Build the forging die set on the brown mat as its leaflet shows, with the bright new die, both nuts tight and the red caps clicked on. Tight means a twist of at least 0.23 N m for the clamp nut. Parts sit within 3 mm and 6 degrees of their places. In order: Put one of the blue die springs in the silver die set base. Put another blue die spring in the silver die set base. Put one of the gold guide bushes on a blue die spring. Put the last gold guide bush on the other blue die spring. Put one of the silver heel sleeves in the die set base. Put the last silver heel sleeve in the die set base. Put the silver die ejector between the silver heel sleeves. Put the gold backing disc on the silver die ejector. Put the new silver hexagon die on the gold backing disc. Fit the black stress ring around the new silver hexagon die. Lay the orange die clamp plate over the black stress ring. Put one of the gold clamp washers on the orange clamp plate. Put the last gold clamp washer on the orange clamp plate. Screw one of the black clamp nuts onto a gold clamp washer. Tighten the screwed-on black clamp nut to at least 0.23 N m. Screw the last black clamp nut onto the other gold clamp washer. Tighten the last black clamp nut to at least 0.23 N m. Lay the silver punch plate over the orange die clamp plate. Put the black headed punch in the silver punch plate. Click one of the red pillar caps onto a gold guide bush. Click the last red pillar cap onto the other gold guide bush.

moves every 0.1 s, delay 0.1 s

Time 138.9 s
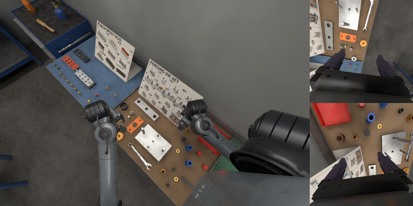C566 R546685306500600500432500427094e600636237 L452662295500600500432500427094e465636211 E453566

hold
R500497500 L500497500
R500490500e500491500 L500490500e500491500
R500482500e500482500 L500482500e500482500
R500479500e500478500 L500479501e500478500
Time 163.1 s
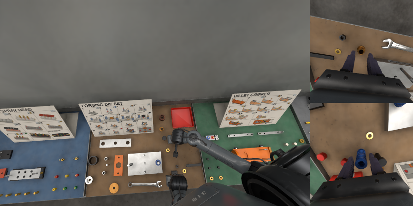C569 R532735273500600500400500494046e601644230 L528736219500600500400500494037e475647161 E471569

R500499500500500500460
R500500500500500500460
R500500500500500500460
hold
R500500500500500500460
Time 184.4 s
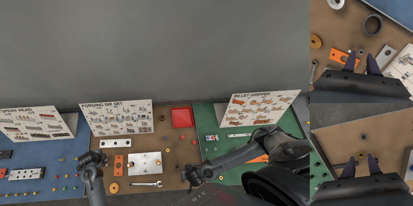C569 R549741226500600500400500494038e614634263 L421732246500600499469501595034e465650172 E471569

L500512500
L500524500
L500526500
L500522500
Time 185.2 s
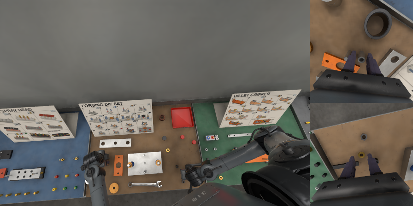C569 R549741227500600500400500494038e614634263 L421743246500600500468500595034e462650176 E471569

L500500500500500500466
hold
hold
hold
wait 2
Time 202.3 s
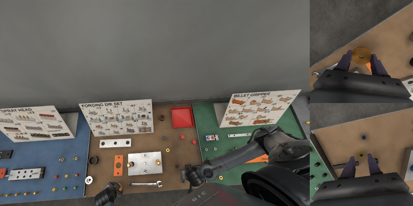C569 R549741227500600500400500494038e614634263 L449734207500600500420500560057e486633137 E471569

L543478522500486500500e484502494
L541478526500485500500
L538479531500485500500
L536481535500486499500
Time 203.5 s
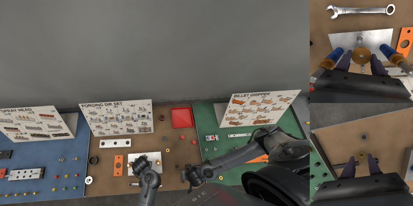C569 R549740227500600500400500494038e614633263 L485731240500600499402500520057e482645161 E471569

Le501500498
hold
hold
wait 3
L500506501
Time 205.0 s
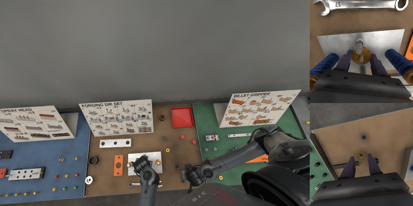C569 R549741226500600500400500494038e614634263 L485741239500600499402500520057e486645164 E471569

L500500500501500500510
hold
L500499500500500500500
hold
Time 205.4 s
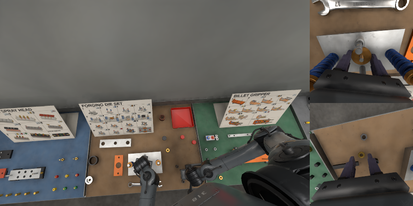C569 R549741226500600500400500494038e614634263 L485741239500600500402500520067e486645163 E471569

hold
L500498500
L498485500
L496470500
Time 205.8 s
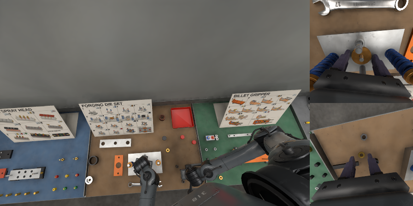C569 R549741227500600500400500494038e614634263 L485740240500600500402500520067e485645162 E471569

L493458499500501500500
L491450498500503500500
L490448498500503500500e422512508
L488451497499504500500e403506518
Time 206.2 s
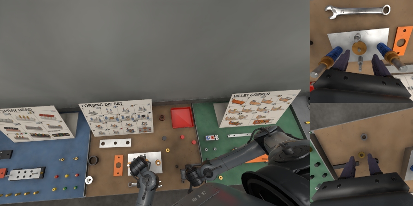C569 R549741226500600500400500494038e614634263 L482720239500600501403500523067e464648161 E471569

L478464491499507500500e424496507
L467478488499510500500e464492488
L464495488499514499500
L460509490499517500500
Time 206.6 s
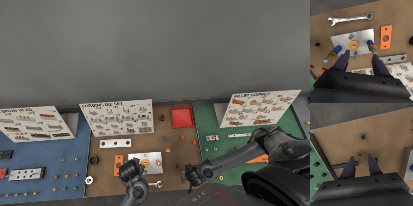C569 R549741226500600500400500494038e614634263 L471707236500600501406500535067e446646157 E471569

L460515488499518500500
L460516488500519500500
L462515489500519501500
L464515489500519501500
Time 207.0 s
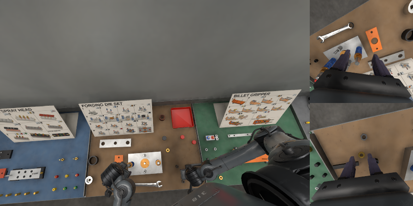C569 R549741226500600500400500494038e614634263 L453713231501600500419501559067e468644149 E471569

L463514490501518501500
L465514490500518501500
L466513490500519501500
L464513491501519501500
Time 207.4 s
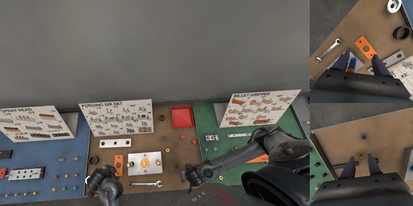C569 R549741226500600500400500494038e614634263 L438719227500600499439501579067e481643154 E471569

L465514490501518501500
L464514489500518500500
L462514489500518500500
L460514489500518501500
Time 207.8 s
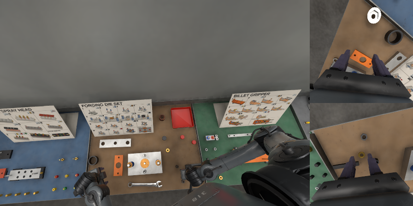C569 R549741226500600500400500494038e614634263 L422725222501600500464500593067e483646163 E471569

L457516488500517501500
L455517487500516500500e478508523
L462514490500512500500e479506519
L472510493500508501500
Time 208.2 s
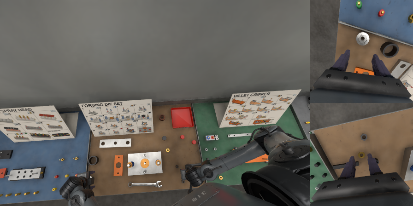C569 R549741227500600500400500494038e614634263 L403732217501600500489500599067e474649172 E471569

L484505495500504501500
hold
hold
hold
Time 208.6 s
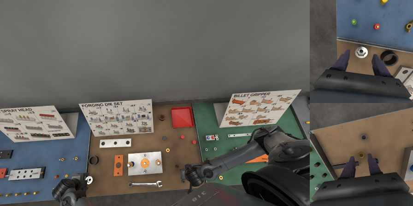C569 R549741227500600500400500494038e614634263 L397734216500600500494500600067e472649173 E471569

L500512500500500500491
L500523500
L500525500
L500521500
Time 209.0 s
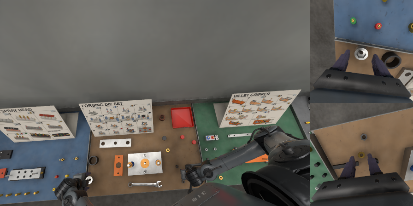C569 R549741227500600500400500494038e614634263 L398741216500600500494500600058e469650174 E471569

L500512501
L500504500
hold
hold
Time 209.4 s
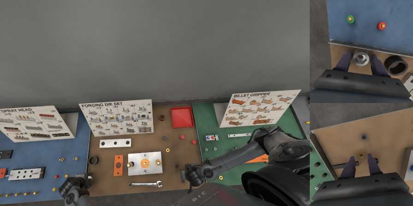C569 R549741227500600500400500494038e614634263 L397745216500600500494500600058e467650175 E471569

hold
hold
L500500500500500500472
hold
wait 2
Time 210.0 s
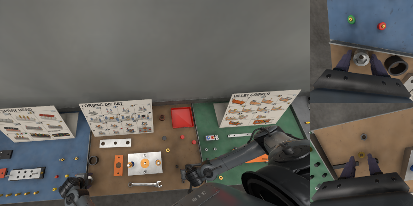C569 R549741227500600500400500494038e614634263 L397745216500600500494500600044e467650174 E471569

hold
hold
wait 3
Le493500490
Le486500482
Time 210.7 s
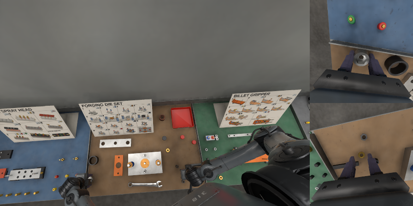C569 R549741227500600500400500494038e614634263 L397745216500600500494500600044e466650173 E471569

Le484499481
L500500500e482498483
Le480497484
Le478496484
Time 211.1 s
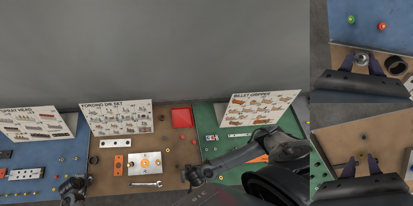C569 R549740227500600500400500494038e614634263 L397745216500600500494500600044e458649165 E471569

Le476495485
L500498500e477495486
L500484500e488496488
L501469500
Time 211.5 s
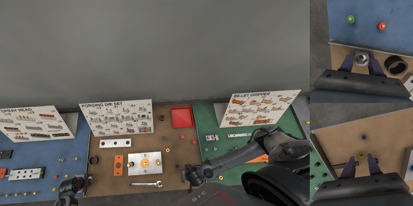C569 R549741227500600500400500494038e614634263 L398744216500600500494500600044e450647159 E471569

L509463497500498500500
L520464493500495500500
L534475488500490500500
L544487486500485499500
